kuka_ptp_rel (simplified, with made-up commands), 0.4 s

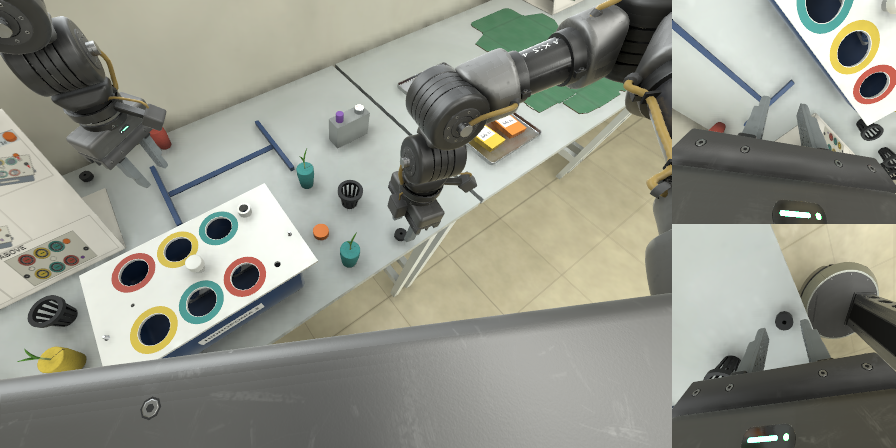R joints 95 26 -114 127 -70 -9 84, 397 -184 901, 0 0 -100, -97 -24 0, 44. L joints 113 38 -116 111 -73 13 -139, 499 281 1022, 0 0 -100, -87 50 0, 38. Torso joints 765. Base. Camera 115 -7 1443, 49 -6 -87, -12 -99 0

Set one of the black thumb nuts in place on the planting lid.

R: PTP_REL {A1 -1.51, A2 -0.37, A3 -0.49, A4 -0.98, A5 0.35, A6 -1.42, A7 -0.63}
L: PTP_REL {A1 0.00, A2 0.10, A3 -0.02, A4 -0.03, A5 0.01, A6 0.00, A7 -0.12}
